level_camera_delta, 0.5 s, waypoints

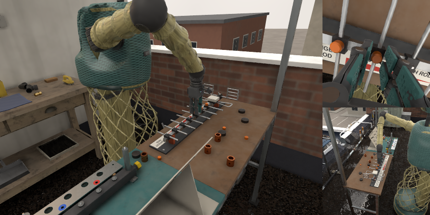R 170 514 1003, 0 100 0, -63 0 -77, 25. Base. Camera 616, -2 44 90, 100 5 0

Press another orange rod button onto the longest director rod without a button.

R502476498500500500504 B500500500
